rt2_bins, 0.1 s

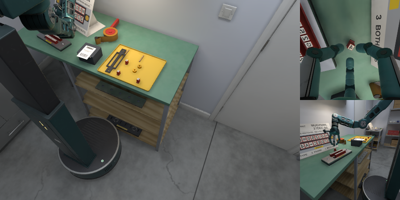R 485 348 977, 11 9 -99, 63 -78 0, 29, tips 0 -23 153, 20 12 152, -20 11 152. Base. Camera -354 -683 1836, 52 21 -82, 44 -90 5

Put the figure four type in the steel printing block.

0 128 128 127 128 128 128 205 128 128 128 128 128 128 128 128 128 128 128 128
